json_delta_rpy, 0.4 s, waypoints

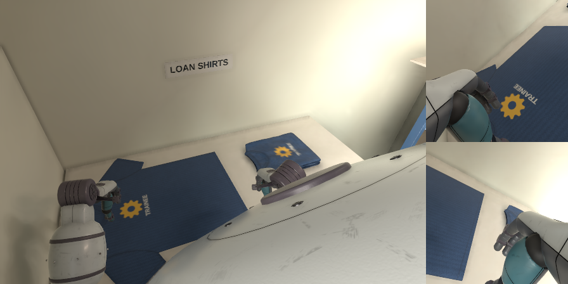R 635 -168 168, 1 0 -100, 100 0 1, 60, tips 21 18 153, 29 98 155, 6 98 154. L 624 412 163, 0 0 -100, -100 0 0, 60, tips 21 -18 153, 30 -98 155, 6 -99 155. Base. Camera -18 80 959, 79 -6 -62, -8 -100 -1

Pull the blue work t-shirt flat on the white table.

{"right": {"position": {"x": 1.2, "y": -0.9, "z": -1.0}, "rotation": {"roll": 0.1, "pitch": 0.1, "yaw": 0.0}, "thumb": {"thumb_x": 0.2, "thumb_y": -0.2, "thumb_z": 0.0}, "index": {"index_x": 0.0, "index_y": 0.0, "index_z": 0.5}, "middle": {"middle_x": 0.3, "middle_y": -0.3, "middle_z": -0.2}}, "left": {"position": {"x": 1.2, "y": -1.0, "z": -0.5}, "rotation": {"roll": 0.0, "pitch": 0.1, "yaw": 0.0}, "grip": 0.51, "thumb": {"thumb_x": 0.2, "thumb_y": 0.7, "thumb_z": 0.3}, "index": {"index_x": 0.0, "index_y": 0.5, "index_z": 0.2}, "middle": {"middle_x": 0.0, "middle_y": 0.5, "middle_z": -0.1}}, "base": {"forward": 46.0, "left": -44.9, "turn_left": 11.3}}
